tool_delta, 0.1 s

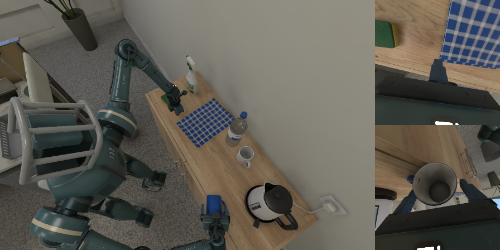R 102 1009 77, 5 71 71, -100 1 6, 105. L -96 972 620, 3 100 2, 55 0 -83, 0. Camera 1855, -3 88 48, 100 3 0

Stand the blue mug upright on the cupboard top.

R500500506500500500487 L500500500500500500501
